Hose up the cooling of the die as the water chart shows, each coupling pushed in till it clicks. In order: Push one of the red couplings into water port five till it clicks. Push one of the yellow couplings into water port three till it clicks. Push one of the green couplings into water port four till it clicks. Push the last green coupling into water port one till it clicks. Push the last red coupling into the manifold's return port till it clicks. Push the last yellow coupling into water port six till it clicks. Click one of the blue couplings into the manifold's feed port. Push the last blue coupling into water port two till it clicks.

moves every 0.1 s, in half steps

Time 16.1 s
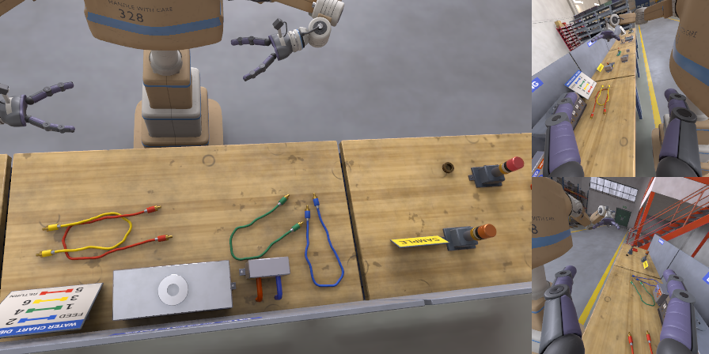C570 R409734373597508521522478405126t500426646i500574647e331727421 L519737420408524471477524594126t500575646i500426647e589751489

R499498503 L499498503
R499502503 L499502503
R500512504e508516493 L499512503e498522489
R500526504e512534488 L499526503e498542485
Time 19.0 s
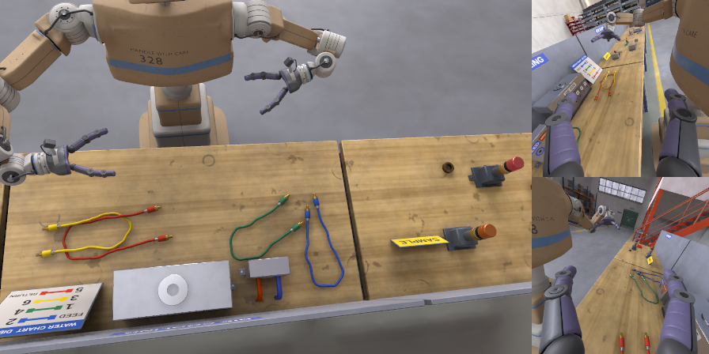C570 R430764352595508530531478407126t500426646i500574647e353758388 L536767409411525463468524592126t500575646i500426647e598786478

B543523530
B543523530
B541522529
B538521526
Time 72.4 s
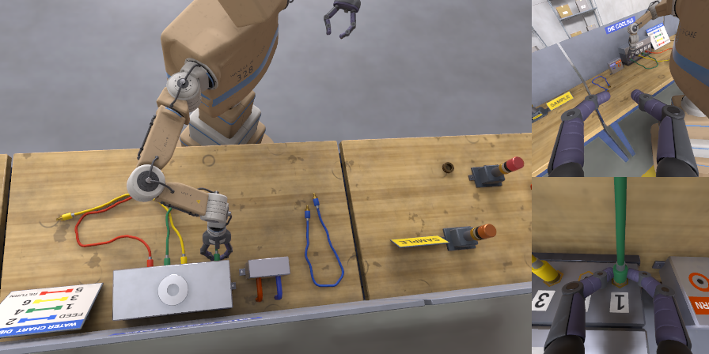C570 R508839291504588452600500508013t500485645i500515646e457755330 L603766476466525409411524540030t500524646i500477647e596786568

Rt500524488i500465480
Rt500520491i500471485
Rt500516493i500476489
Rt500506498i500491497
Rt500499500i500501500
Rt500497500i500503500
Rt500496500i500504500
Rt500494500i500506500
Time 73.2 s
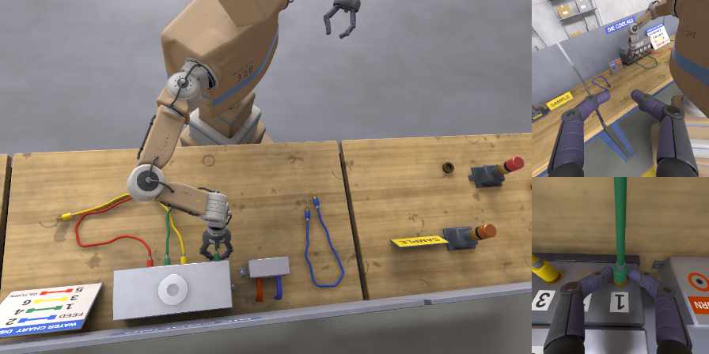C570 R508839291504588452600500508020t500481646i500518646e457755330 L603766476466525409411524540030t500524646i500477647e596786568

hold
hold
hold
hold
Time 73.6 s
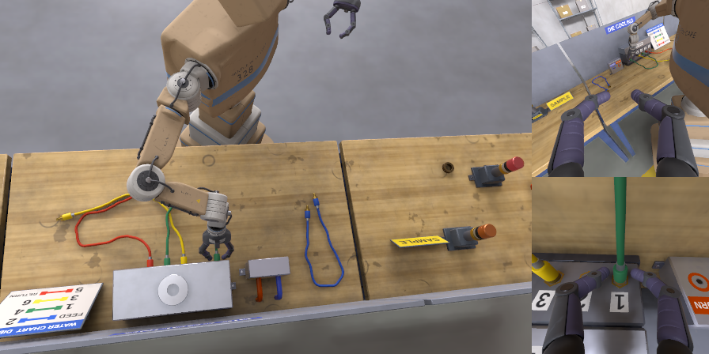C570 R508839291504588452600500508030t500476646i500523646e457755330 L603766476466525409411524540030t500524646i500477647e596786568

R499476514501498502500
R503454528503492505500
R508454542509470515500
R513468553516448528500
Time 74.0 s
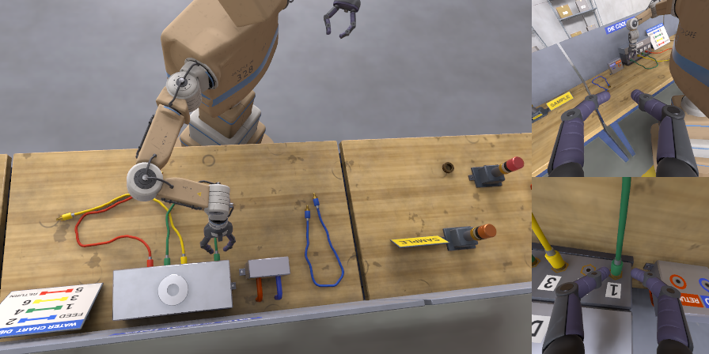C570 R510832298504590457597507524030t500476646i500523646e457753330 L603766476466525409411524540030t500524646i500477647e596786568

R515480554521436532500e528476493 Le501498502
R514492547524430532500e531468493
R512496544526430529500e529474494
R512496544526428524500e527482495
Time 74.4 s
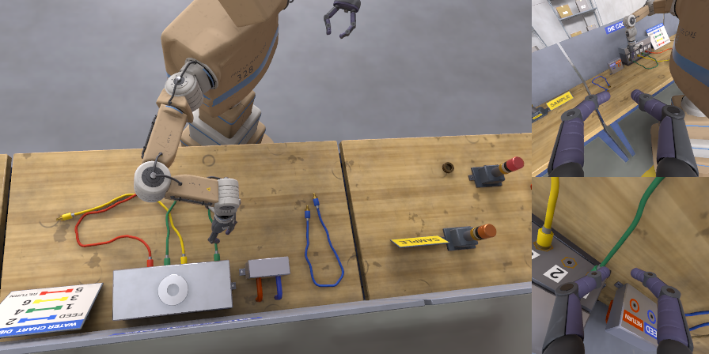C570 R513831309500597475568518571030t500476646i500523646e462747329 L603767476466525409411524540030t500524646i500477647e596786568

R512496544526426520500e526482496
R510496545526424517500e528482497
R512496544527424514500e526486496
R513498546528424509500e531490498
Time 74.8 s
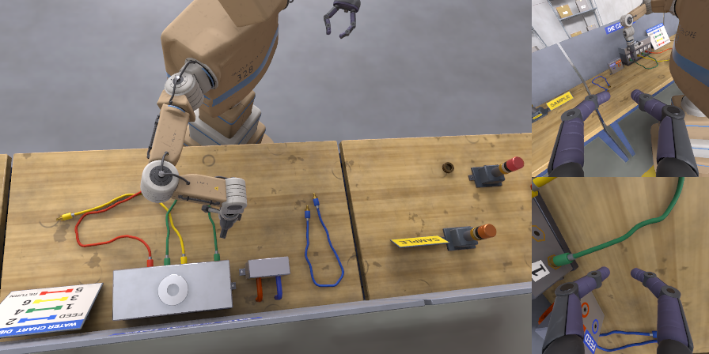C570 R516830319497600494516506599030t500476646i500523646e467744328 L603766476466525409411524540030t500524646i500477647e596786568

R510498545529424506500
R509498543529424502500
R511498542528424497500
R512496544529426494500
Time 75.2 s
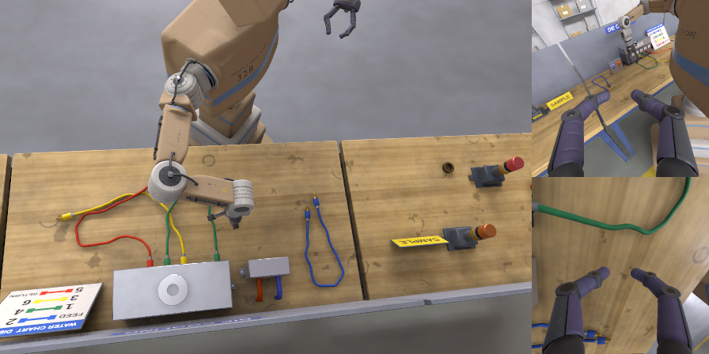C570 R518830329494599514460485590030t500476646i500523646e473743328 L603766476466525409411524540030t500524646i500477647e596786568

R510496545529428490500
R510496545531426486500
R509494543532426483500e528494500
R509494543532426479500e529492502
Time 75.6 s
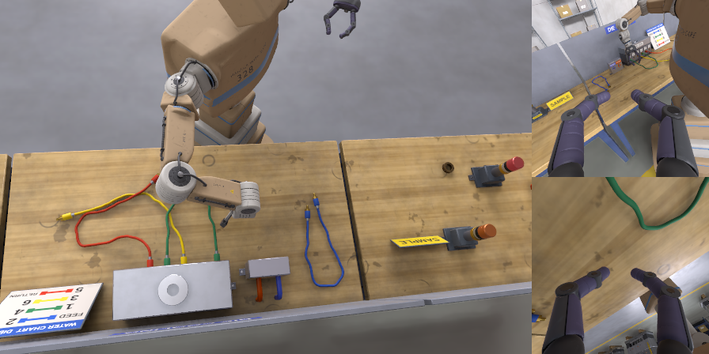C570 R521830339491594533417475550030t500476646i500523646e478743328 L603766476466525409411524540030t500524646i500477647e596786568

R509492543531430474500
R510492545532432472500
R511492547533434469500
R513490550531440470500
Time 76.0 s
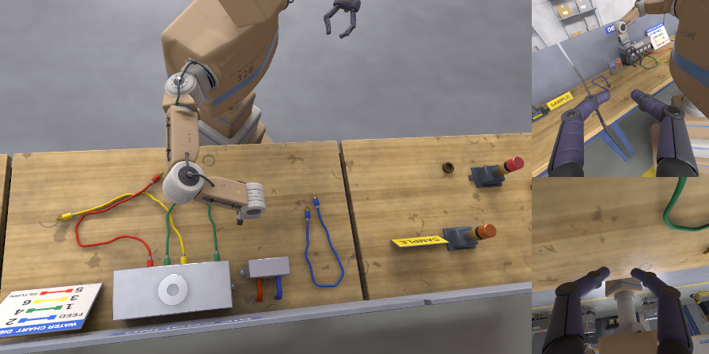C570 R524828349489586550401489497030t500476646i500523646e483743328 L603766476466525409411524540030t500524646i500477647e596786568

R513488557523456477500
R513486562514474485500
R509488546507488491500
R504492526
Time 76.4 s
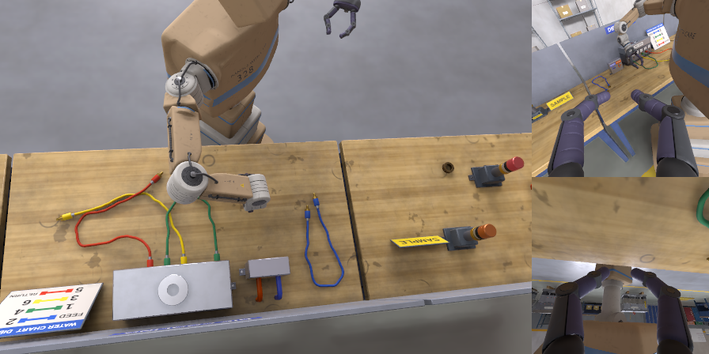C570 R526826361488582556402500479030t500476646i500523646e485743328 L603766476466524409411524540030t500524646i500477647e596787568

R500496512
hold
hold
hold
B501500495
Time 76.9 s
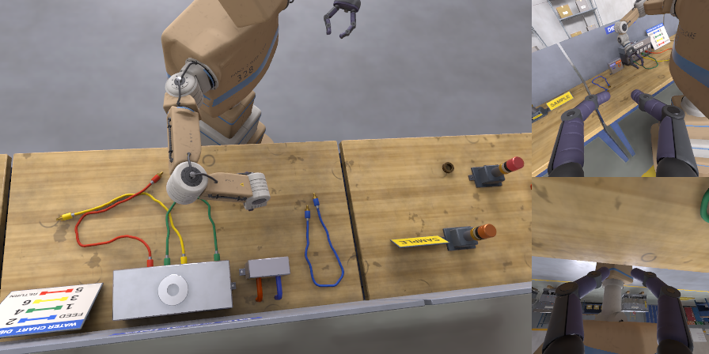C570 R527826361488582556402500479030t500476646i500523646e485743328 L603766476466524409411524540030t500524646i500477647e596787568

B503499485
B505498474
B506496465
B508495455
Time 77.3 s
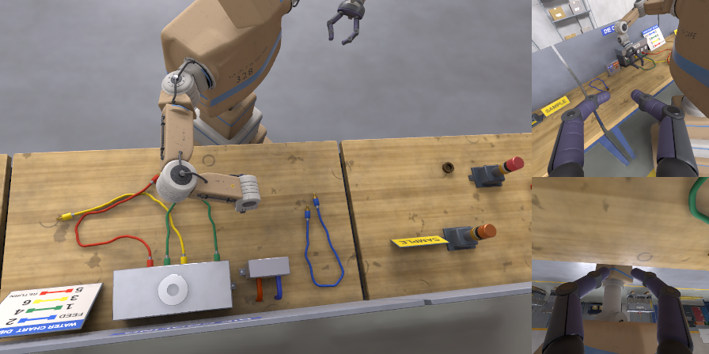C570 R520826359492582557401500487030t500476646i500523646e476743328 L606767468459524412415524546030t500524646i500477647e605786560

B510495447
B511495439
B512494433
B513493429
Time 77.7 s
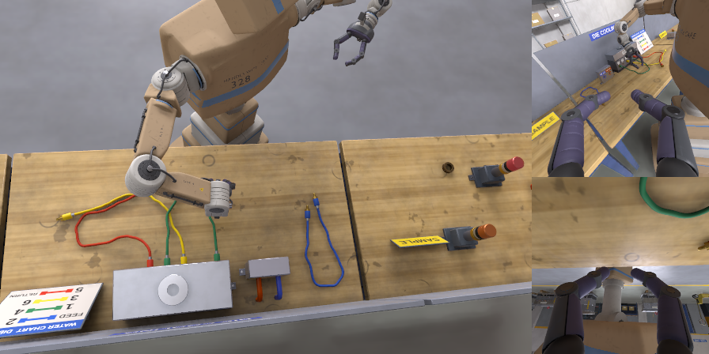C570 R504826355503582557400500505030t500476646i500523646e455743333 L608766447444524421424524561030t500524646i500477647e624786537

B514492424
B515492420
B515492420
B514492422
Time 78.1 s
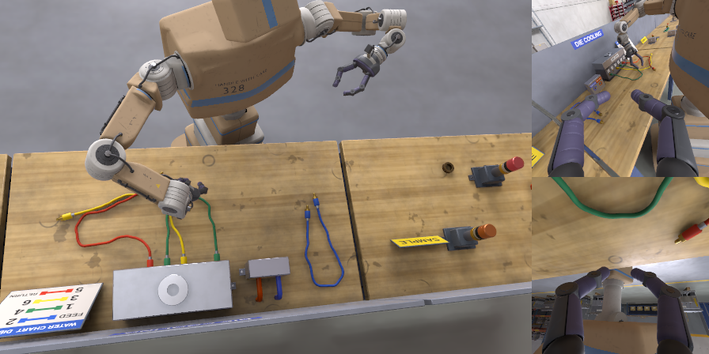C570 R482826353516582555404500528030t500476646i500523646e429743344 L604766418427524436441524577030t500524646i500477647e642786503

B513493424
B513493428
B512493434
B511494439
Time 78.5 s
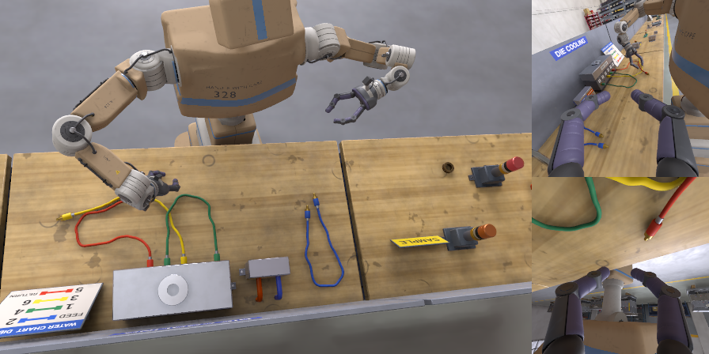C570 R462826357528582550413500549030t500476646i500523646e408743359 L595766393415524454459524588030t500524646i500477647e650787467

B510495447
B508496455
B506497465
B505498473
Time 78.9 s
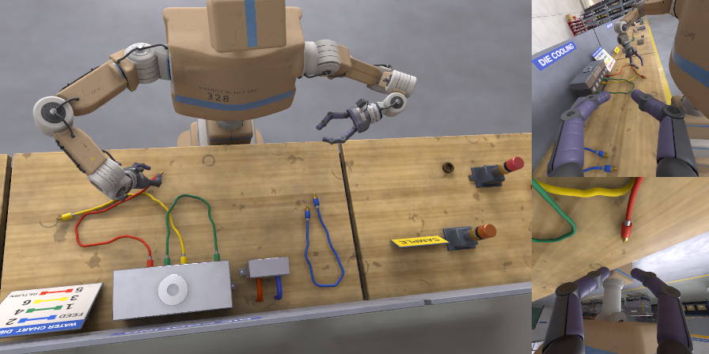C570 R449826362535582545420500561030t500476646i500523646e397743372 L587766379409525466472524593030t500524646i500477647e652787444

B503499485
hold
hold
R502512499 B500500500
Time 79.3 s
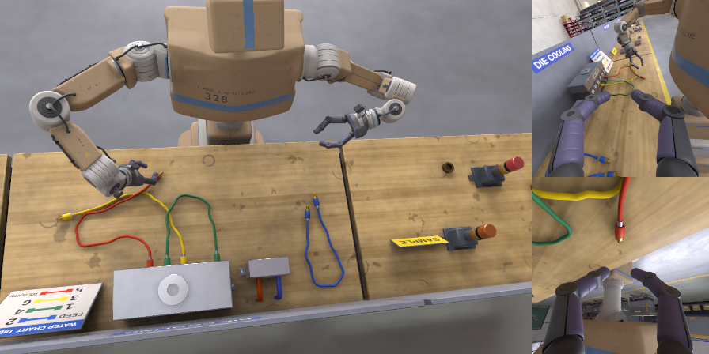C570 R447826363536582545422500563030t500476646i500523646e395743374 L585766376408524469475524594030t500524646i500477647e652787440

R504530495
R505548492
R505558492500498500500
R501554495
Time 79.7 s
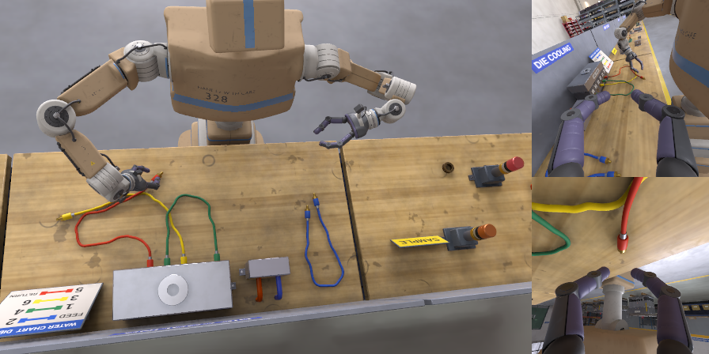C570 R449836361536582545422500562030t500476646i500523646e398748370 L585766376408525469475524594030t500524646i500477647e652786440

R501544497
R500530500
R501514502
R499504503
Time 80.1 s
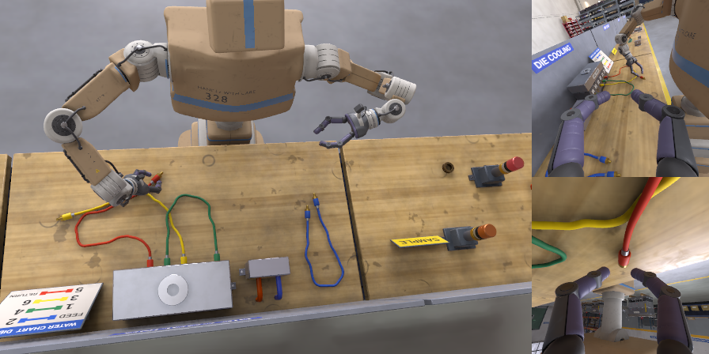C570 R449843360535582545421500562030t500476646i500523646e400752368 L585766376408524469475524594030t500524646i500477647e652787440

hold
hold
hold
hold
R500508507497500502500
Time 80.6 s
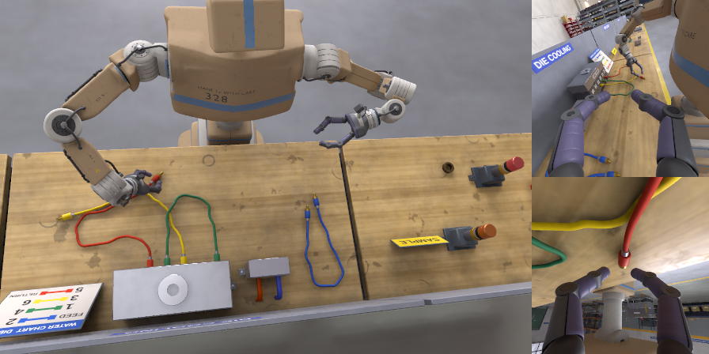C570 R449844361535582545421500562030t500476646i500523646e400752368 L585766376408524469475524594030t500524646i500477647e652787440

R499520514491502505500
R499528514492502507500
R500530512494502506500
R500524507t500504499i500493498
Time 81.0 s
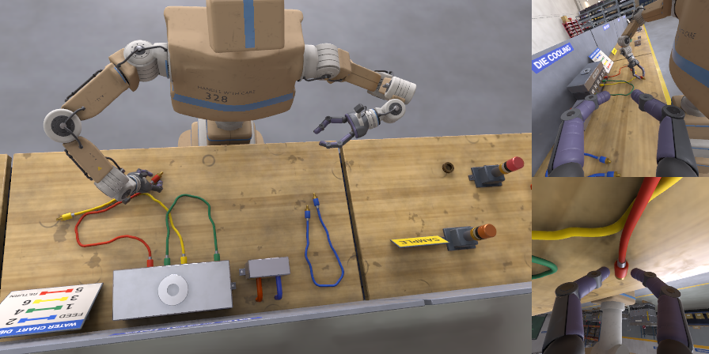C570 R449850363532586540422500563030t500476646i500523646e399755369 L585766376408524469475524594030t500524646i500477647e652787440

R498514504t500500501i500499500
Rt500506499i500492498
Rt500499500i500501501
Rt500505500i500497501
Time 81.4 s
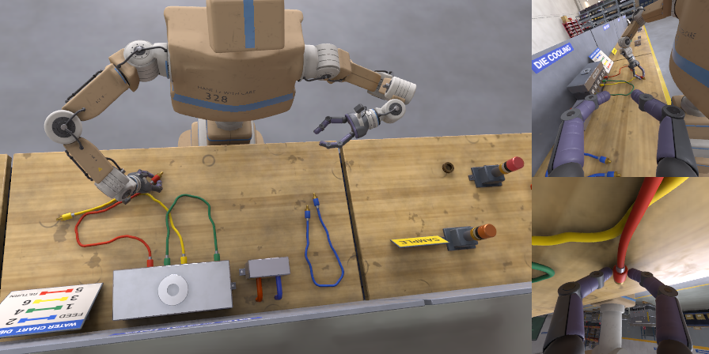C570 R449851363532586540422500563022t500479645i500519646e399756369 L585766376408524469475524594030t500524646i500477647e652787440

hold
Ri500496501
Rt500505500i500495500
Rt500501500i500498500
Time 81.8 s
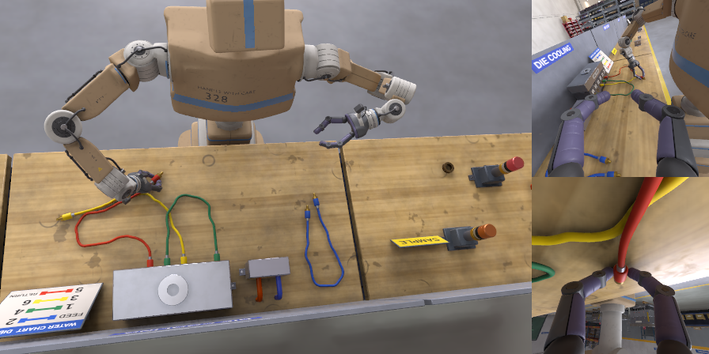C570 R449851363532586540422500563017t500483646i500517647e399756369 L585766376408524469475524594030t500524646i500477647e652787440

Rt500511496i500484493
Rt500521489i500469483
Rt500528484i500461475
Rt500527485i500462476
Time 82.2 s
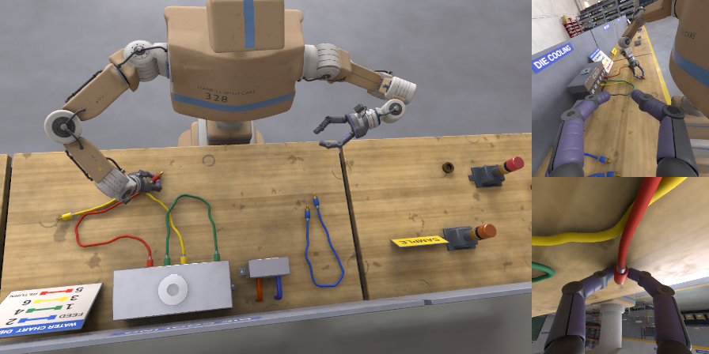C570 R449851363532586540422500563013t500485645i500515646e399756369 L585766376408524469475524594030t500524646i500477647e652787440

hold
Rt500526486i500461476
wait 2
R503472501
R510444497498502501500
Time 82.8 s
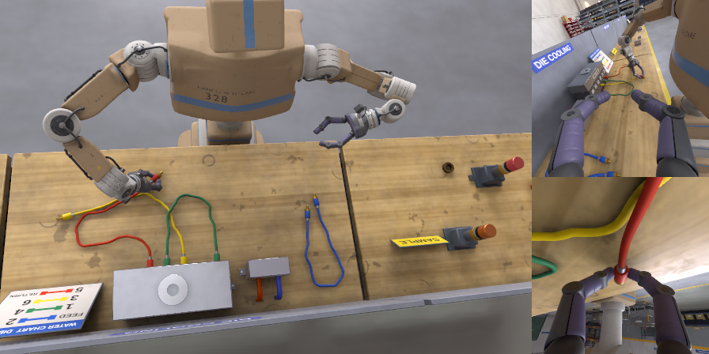C570 R449848363532586540423500563013t500485645i500515646e398755370 L585766376408524469475524594030t500524646i500477647e652787440

R529424485498514504500
R550414475500528507500
R564424467499544510500e513466495
R573446462498560513500
